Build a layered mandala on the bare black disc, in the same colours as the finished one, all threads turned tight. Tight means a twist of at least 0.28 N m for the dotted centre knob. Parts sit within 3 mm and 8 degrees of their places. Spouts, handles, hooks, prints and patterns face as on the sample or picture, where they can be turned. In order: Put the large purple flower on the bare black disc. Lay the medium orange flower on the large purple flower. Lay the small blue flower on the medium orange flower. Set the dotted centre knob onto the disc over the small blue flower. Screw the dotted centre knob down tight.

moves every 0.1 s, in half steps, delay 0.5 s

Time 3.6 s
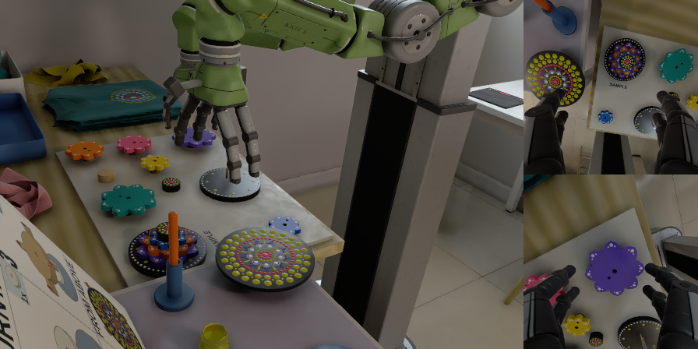C528 R463621537500600500598500519099t518442646i518557647m482557647r482443647e539556548 L487586423500600500432500573126t518574647i518426647m482426647r482574647e557537454

L575500432498488501500
L581500435498488501500
L584500438499488498500
L590500442499488498500
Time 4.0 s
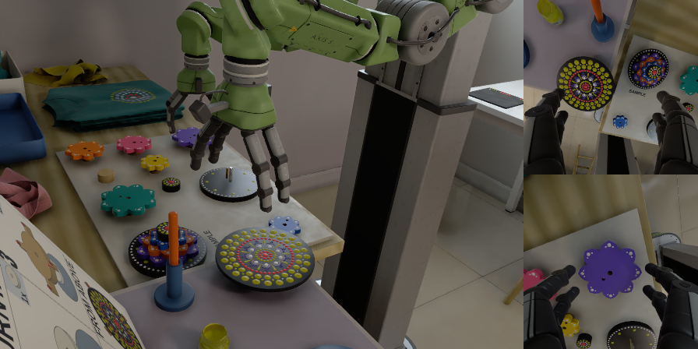C528 R465623537500600500597500525099t518442646i518557647m482557647r482442647e541556548 L498587406500600501426499567126t518574647i518426647m482426647r482574647e559537450

L594502445499488498500
L591502453497488499500
L579500462497488499500
R501500502 L558500474499490498500
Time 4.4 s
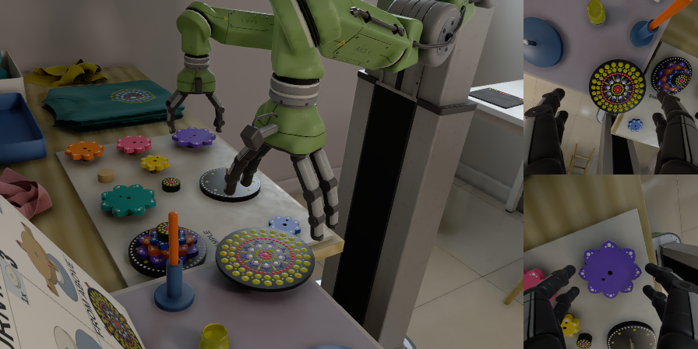C528 R465623537500600500597500525099t518442646i518557647m482557647r482442647e541556548 L513587392499600501420499561126t518574647i518426647m482426647r482574647e564536449

L537498485499492498500
L519498494
hold
hold
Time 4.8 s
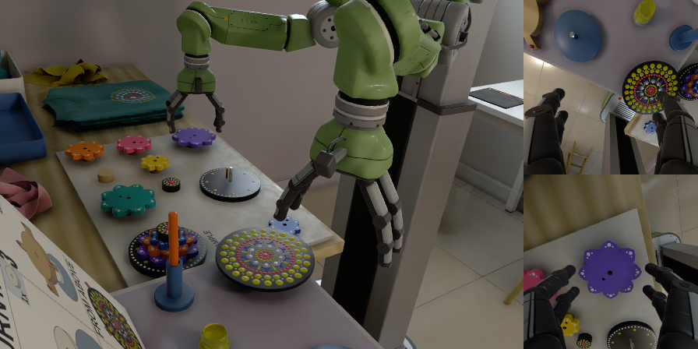C528 R465623537500600500597500525099t518442646i518557647m482557647r482442647e541556548 L532588381499600500415499553126t518574647i518426647m482426647r482574647e567536448

hold
hold
hold
L501498502
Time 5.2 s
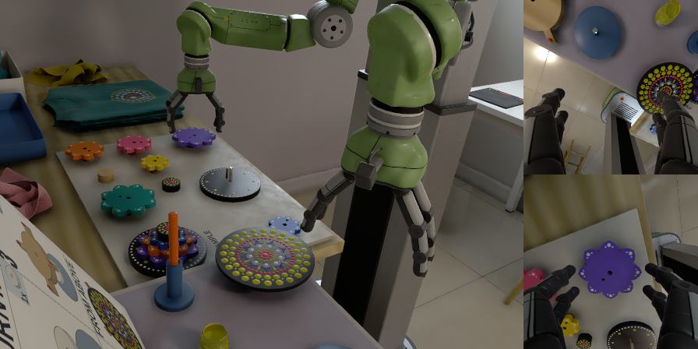C528 R465623538500600500597500525099t518442646i518557647m482557647r482442647e541556548 L539588378500600500413500549126t518574647i518426647m482426647r482574647e569536448

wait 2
R499508503
R500518504t500505501i500498500m500498500r500502500
R499524503t500508501i500496500m500496500r500504500
R501526502t500506500
R501520502t500502500i500496500m500496500r500504500
R501514502i500496500m500496500r500504500
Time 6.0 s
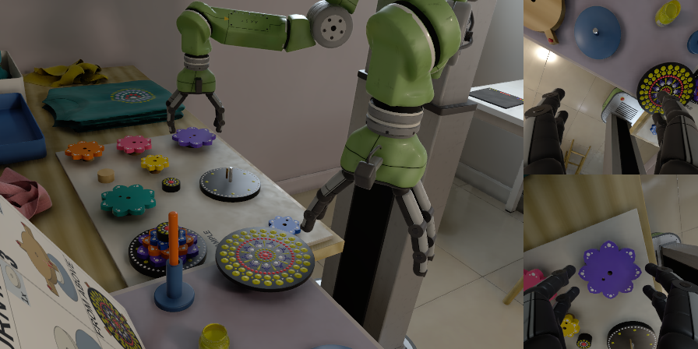C528 R465623538500600500597500525099t518442646i518557647m482557647r482442647e541556548 L539588378500600500413500549126t518574647i518426647m482426647r482574647e569536448

R501506502t500495500i500496500m500496500r500504500
R501502502i500496500m500496500r500504500
Ri500496500m500496500r500499500
Ri500501500m500495500r500499500
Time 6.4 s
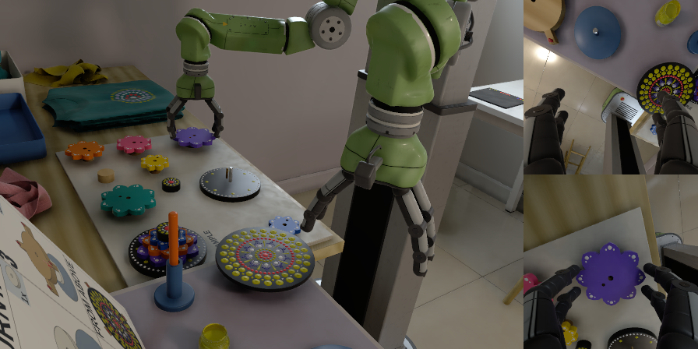C528 R464627538500600500597500525089t518449647i518554647m482554647r482445647e540557548 L539588378500600500413500549126t518574647i518426647m482426647r482574647e569536448

Rt500505500i500496500m500496500r500504500
Rt500512500i500487500m500488500r500515500
R500500500500502500500t500518500i500478499m500479499r500524499
R500494491500514500500t500517500i500475498m500476498r500525498
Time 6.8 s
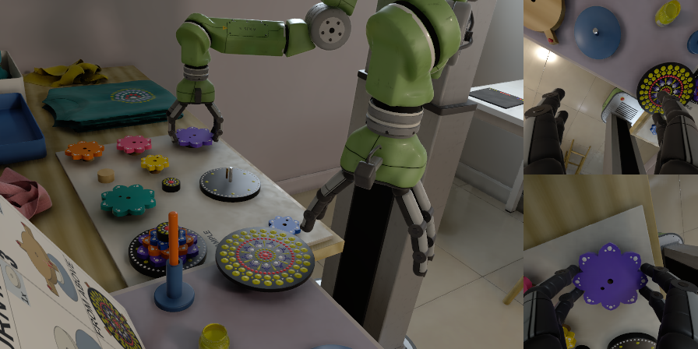C528 R464629538500600500597500525089t518445647i518551647m482551647r482449647e540557548 L539588378500600500413500549126t518574647i518426647m482426647r482574647e569536448

R503486481500530500500t500515499
R503476463500548500500
R506468445500562500500i500476497
R510464430500568500500m500479497
